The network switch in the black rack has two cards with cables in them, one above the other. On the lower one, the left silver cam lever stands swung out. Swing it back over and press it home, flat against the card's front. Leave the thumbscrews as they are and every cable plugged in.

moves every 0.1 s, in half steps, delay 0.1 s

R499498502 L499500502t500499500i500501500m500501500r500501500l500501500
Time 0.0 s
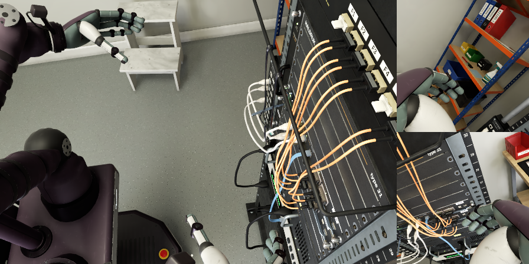C558 R501628281496558581594529484114t515476637i521609641m504609641r487610636l472611618e388601219 L447628392591538485486494401114t515524637i521391641m504391641r487390636l472389618e384622286

L503504503504506499500t500489502i500512500m500512500r500512500l501510503e502494507
L511508506509514497500e505482516
L520516509517524493500t500483502i500512500m500512500r500512500l500515501e493466534
L530522512522532490500t500486500i500512500m500512500r500512500l500512500e497452549
L536526512525536489500t500488500i500512500m500512500r500512500l500510499e505442564
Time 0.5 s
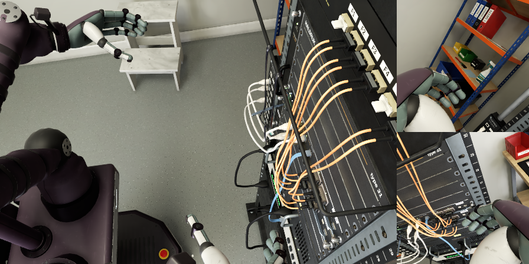C558 R501628281496558582594529484114t515476637i521609641m504609641r487610636l472611618e388601219 L449629392590538480478500402090t515509640i521404641m504404641r488403636l473404621e385620288

L542530513527538488500t500490500i500512500m500512500r500512500l500511500e510436579
L544530514527540488500t500489500i500512500m500512500r500512500l500512500e504432592
R497500501 L546532513527540488500t500489500i500512500m500512500r500512500l500512500e503432602
L545530510527540488500t500492500i500512500m500512500r500512500l500512500e501436608
L546530508528538486500t500495500i500512500m500512500r500512500l500512500e497442613
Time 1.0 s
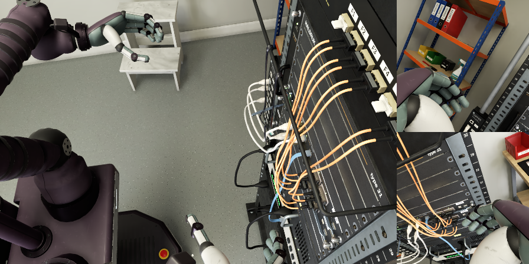C558 R501628281496558582594529484114t515476637i521609641m504609641r487610636l472611618e388601219 L458635393585536462453520414053t515492640i521424641m504424641r488423636l473422621e385607304

L546530506526536483500t500496500i500512500m500512500r500512500l500512500e492448617
L547530505526536483500t500495500i500505500m500505500r500505500l500505500e491456621
L548530501526534485500t500494500i500505500m500505500r500505500l500504500e491462621
L549530499526532485500t500492500m500503500l500501500e493470620
L548530494526532485500t500498499i500503499m500502499e496478616
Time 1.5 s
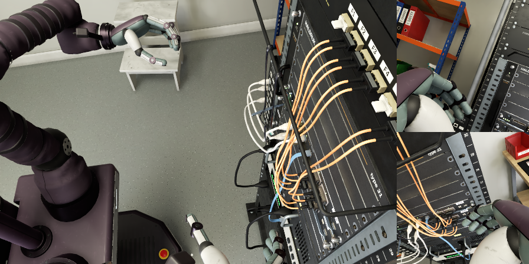C558 R501628281496558582594529484114t515476637i521609641m504609641r487610636l472611618e388601219 L467642393577536448436540434032t515484640i521437641m504436641r487436636l473434621e385597328

L549530492524530483500t501487497i500508497m500505498e497486615
L549530491526528483500t500495499i500503499m500502499e498492611
L548530488524526485500t501487498i500506498m500504499e497496606
L549530484526524485500t499504501i500496501m500498501e497502602
L548530480526524485500t499504501i500496501e497506600
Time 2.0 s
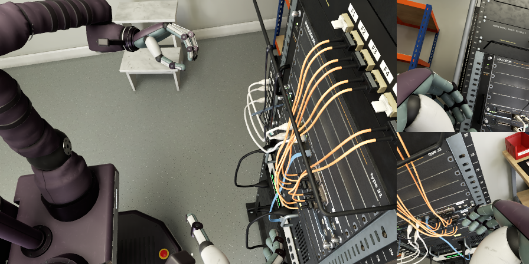C558 R501628282496558581594529484114t515476637i521609641m504609641r487610636l472611618e388601219 L477648391569538439430557457014t516471638i521444639m504441639r488438636l473435621e384593351

L549530478526522485500t499507502i500495502e496512597
L550528476526520485500e495516595
L550528474526518485500e495520593
L549528472526518485500
L550528470526516485500
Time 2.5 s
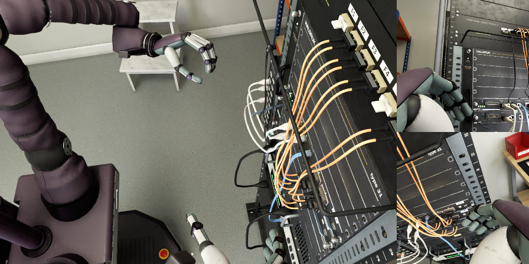C558 R501628282496558581594529484114t515476637i521609641m504609641r487610636l472611618e388601219 L487655386564543436432570479024t515478640i521439640m504439640r488438636l473435621e383596371

L548528467526514485500
L550528463528514486500
L550526463528512486500
L548526463527512488500
L545524466527512488500
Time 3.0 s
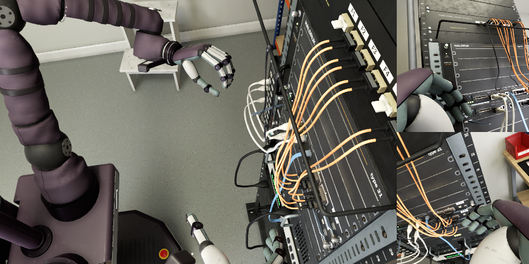C558 R501628282496558581594529484114t515476637i521609641m504609641r487610636l472611618e388601219 L498661379562548438439579500024t515478640i521439640m504439640r488438636l473435621e383602389

L539520469528514490500
L534516473529516488500
L526512479526516490500
L518510485521516492500
L511506491516512495500
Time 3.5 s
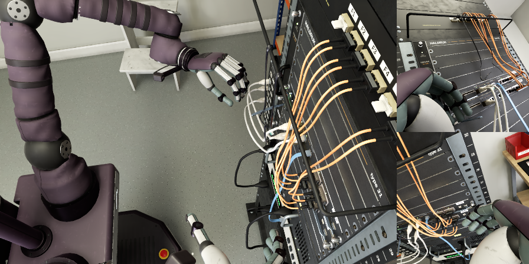C558 R501628282496558581594529484114t515476637i521609641m504609641r487610636l472611618e388601219 L505666374559555441446582521024t515478640i521439640m504439640r488438636l473435621e386609401

L504502493
hold
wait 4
L496498499
L494496498
hold
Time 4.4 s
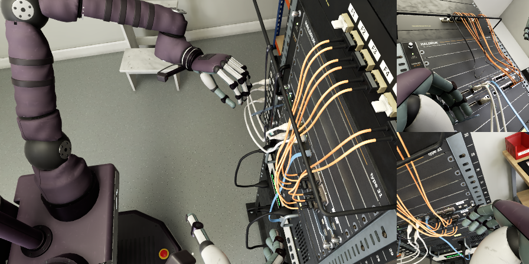C558 R501628282496558581594529484114t515476637i521609641m504609641r487610636l472611618e388601219 L506666373558557442448581528024t515478640i521439640m504439640r488438636l473435621e388611403

hold
hold
Lt500498500i500501500m500501500r500501500l500501500
L504500499501498498500t500494500i500505500m500504500r500505500l500505500
L511502499499498497500r500505500
L521504500497496495500t500495500i500505500m500504500r500505500l500505500
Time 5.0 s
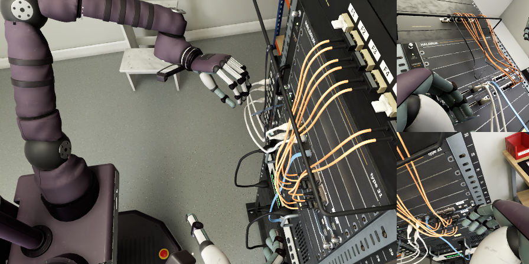C558 R501628282496558581594529484114t515476637i521609641m504609641r487610636l472611618e388601219 L506666373558557442449581528018t515475640i521441641m504441640r487440636l473438621e388610402

L525504500496496494500t500496500i500505500m500504500r500505500l500505500
L530504499496496494500t500496500i500505500m500504500r500505500l500505500e514532536
L531506495496496494500t500496500i500505500m500504500r500505500l500505500
L530504491496496494500t500495500i500505500m500504500r500505500l500505500
L528504486497494495500t500495500i500505500m500504500r500505500l500505500
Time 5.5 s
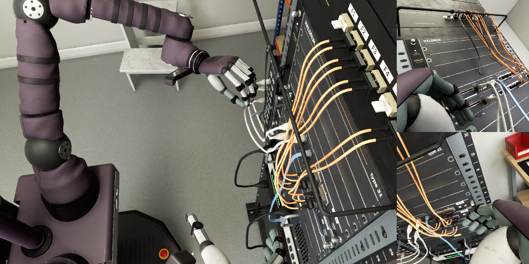C558 R501628282496558581594529484114t515476637i521609641m504609641r487610636l472611618e388601219 L513667372562553442451584524005t515468640i521449641m504447640r487448636l473445621e390615408

L523502480497494495500t500495500i500505500m500504500r500505500l500505500
L519502473497496495500t500496500m500505500
L516500463497496495500t500499500i500501500m500501501
L515500454497498497500t501491497i499506497m500502499
L516498449497496497500t501487496i499508497m500502499
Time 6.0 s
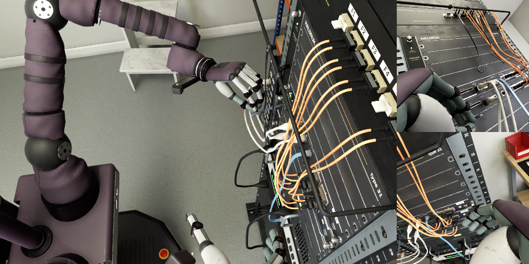C558 R501628282496558581594529484114t515476637i521609641m504609641r487610636l472611618e388601219 L518668368565550443453586521000t515464640i521453641m504452641r487454636l473451621e393620412

L519498447499494497500t501486495i499508496m500503498
L524500453t501495499i499504499m500500499
L527502460501494498500t501497499i499503499m500499500
L527502469t501498499i500501500
L529506467500494500500
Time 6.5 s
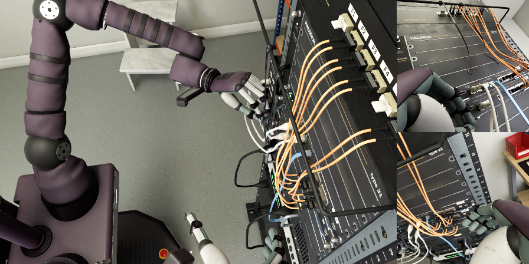C558 R500628282496558581594529484114t515476637i521609641m504609641r487610636l472611618e388601219 L521668360568548444453587518000t513465640i520458639m504455638r487454636l473451621e397622414

L529506469500494500500i501497501
L529508469500494500500t502494498i501495502
L526508471500494500500
L526510473499494502500i501493504
L526510473499494502500t502493498
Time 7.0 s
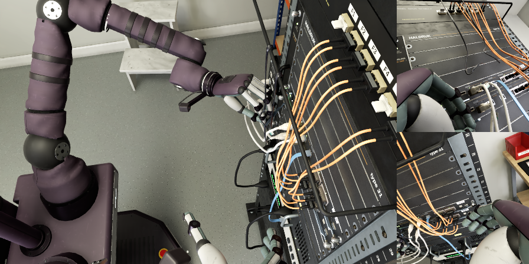C558 R500628282497558581595528484114t515476637i521609641m504609641r487610636l472611618e388601219 L524667358571547448453587516000t512468640i520462636m504458635r488455635l473451621e398624415

L525510474499494502500
L525510474500494500500t502493498i502492504
L524510476500494500500e519522514
L526510477499494502500t502493498
L526510477499496502500i502491504
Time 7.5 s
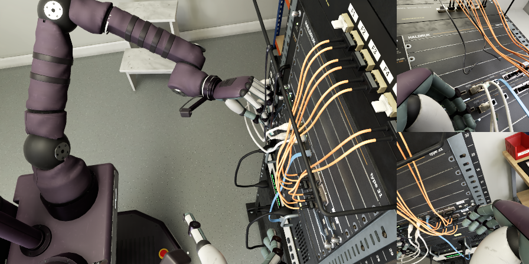C558 R500628282497558581594528484114t515476637i521609641m504609641r487610636l472611618e388601219 L525667357574547452453587513000t512468640i520462636m505459634r488456634l473451621e399624415

L526510477499496502500t502494498
L526510477500496500500
L528510478499494502500
L528510478499494502500i502491505e526506498
L528510478497492501500e528502492
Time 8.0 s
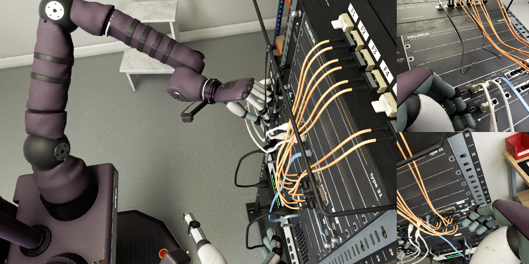C558 R500628282497558581595528484114t515476637i521609641m504609641r487610636l472611618e388601219 L526667356577547457452587510000t512469639i520462635m505459634r488457634l473451621e400625416

L528510478497492501500t501494499e529498488
L530510478497492501500i502490505e529500488
L530510478499494502500e529500488
L530510480499494502500e529500488
L531512481497492501500e531498487
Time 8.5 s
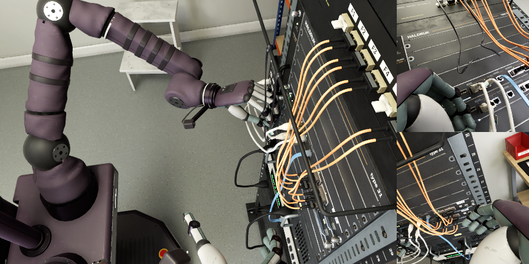C558 R500628282497558581595528484114t515476637i521609641m504609641r487610636l472611618e388601219 L528667355580547463452587506000t512469639i520462636m505459633r488458633l473451621e401621412

L531512481497492501500e532492479
L531512481497492501500e533484469
L531512481499494502500e533480462
L531512483499494502500e532480458
L531512483499494502500t501494499i503489505e532482458
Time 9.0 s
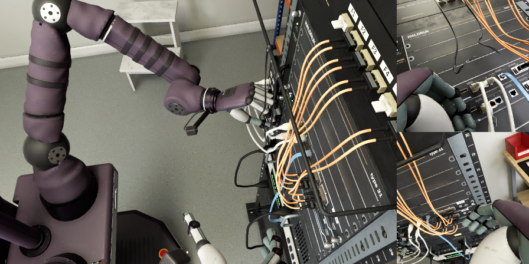C558 R500628282497558581595528484114t515476637i521609641m504609641r487610636l472611618e388600219 L529667355583547469452587502000t512469639i520462636m505459633r488458633l473451621e404616405

L530510484497492501500e532484460
L530510484497494501500e532488466
L532510485497494501500t501495498e533492469
L535512484497492501500e536488459
L539512483497488501500e539484443
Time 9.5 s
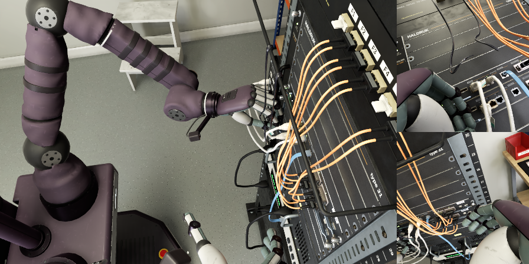C558 R500628282497558581595528484114t515476637i521609641m504609641r487610636l472611618e388600219 L531667354585547475452588499000t512469639i521461636m505460633r488458633l473451621e406610396

L538510485498488499500e540484439
L538510487e535492457
hold
hold
L523508493t500494499i500498501m500496504
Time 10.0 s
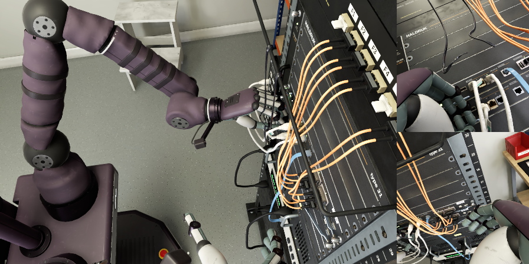C558 R500628282497558581594529484114t515476637i521609641m504609641r487610636l472611618e388600219 L534667353587546481453588495000t513466638i523453640m504457636r489459633l473451621e409607386

Lt501487496i499505498m500498504
R500500500 Lt500495499i499502500m500496504
Lt499499500i500500501m500495504
L495504503499506502500t499502500i500497501m500493504r499493503l500498500
L474502510501512504500t499508501i501492501m499490505r499494502l500494500
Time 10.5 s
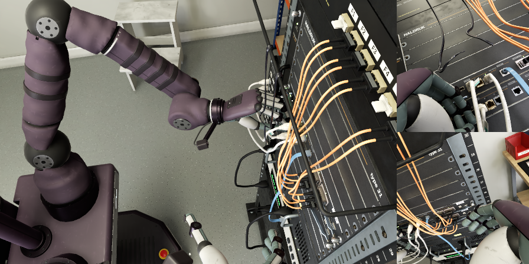C558 R500628282496558581594529484114t515476637i521609641m504609641r487610636l472611618e388601219 L534667352587546481453588495000t514465638i522454640m505457636r489459633l473451621e410607386

L447496521500518506500t499512501i500489501m499489504r499489502l500493500
L422488534502524507500t500510501i499490501m500490503r500489501l500493500
R496498501 L404484543502526507500i499495500m500495500r500490501l500494500
L401484548504528508500t501500500
L401484552503528509500t501499500
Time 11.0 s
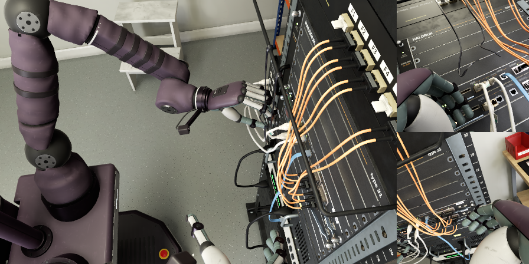C558 R501628281496558581594529484114t515476637i521609641m504609641r487610636l472611618e388601219 L522666357582549470449586503018t513476639i522442641m504444641r488444635l473441621e400604387

L406484556503528509500t501503500i499496500m500495500r500495500l500495500
L408484559503526509500t501515500i499484500m500485500r500485500l500487500
L409484561503526509500t501526500i499474500m500475500r500472500l500477501
L413484560503526509500t501530501i500467500m500471501r500466500l500470501
L421484557501524509500t501531500i500463500m500468502r500462500l499462497
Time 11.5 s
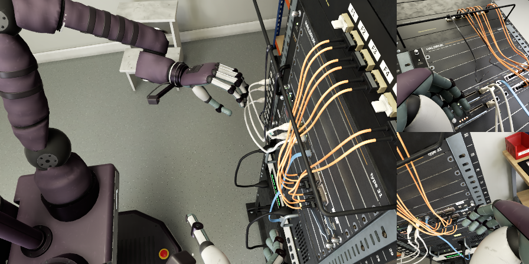C558 R501628281496558581594529484114t515476637i521609641m504609641r487610636l472611618e388601219 L503664368572555457446583514056t515494640i521423641m504424640r488422636l473423622e384600385

L434486548502520507500t500525498m500475501l499472496
L450488539503516505500t500515497m500481499
L467492525501512503500t500507498r500496499
hold
Lr500499500
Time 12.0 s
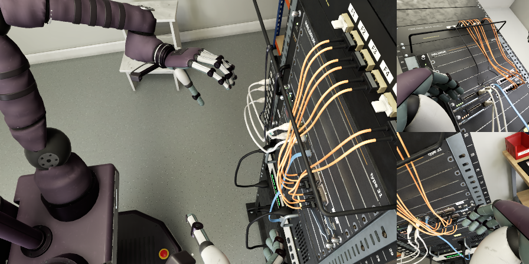C558 R501628282496558581594529484114t515476637i521609641m504609641r487610636l472611618e388601219 L492662376564558450445581522114t515524637i521391641m504391641r488390636l472389618e378600384

hold
hold
hold
hold
hold
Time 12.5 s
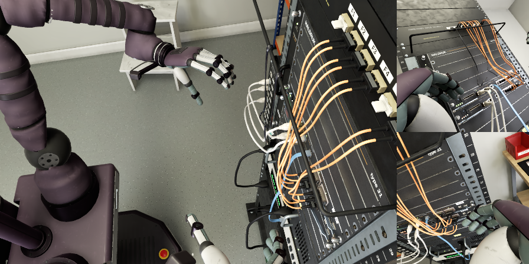C558 R501628282496558581594529484114t515476637i521609641m504609641r487610636l472611618e388601219 L491662376564558449445580522114t515525637i521391641m504391641r488390636l472389618e378600384

hold
hold
hold
hold
hold
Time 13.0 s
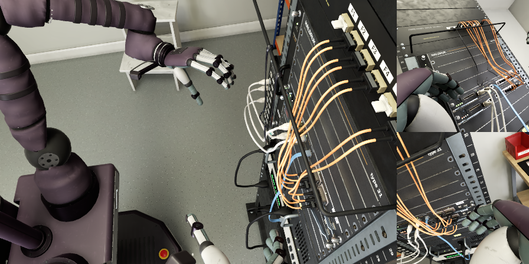C558 R501628282496558581594529484114t515476637i521609641m504609641r487610636l472611618e388601219 L491662376564558449445580522114t515525637i521391641m504391641r488390636l472389618e378600384

done
